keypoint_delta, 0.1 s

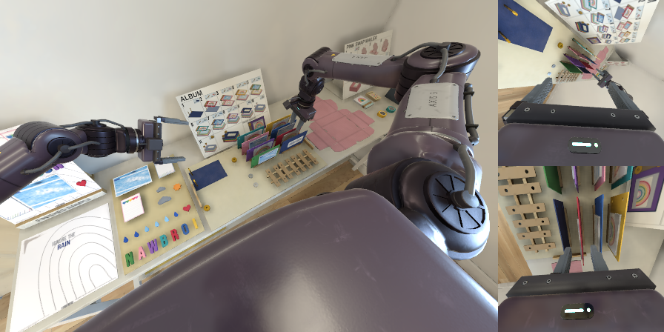R 217 556 572, -4 100 6, -50 -7 86, 36. L -218 420 354, 67 57 47, 20 -75 64, 110. Base. Head -31 58. Camera 698, 0 85 53, 100 0 0

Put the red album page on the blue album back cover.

R500500500 L535505508520511476474514501 B500500500
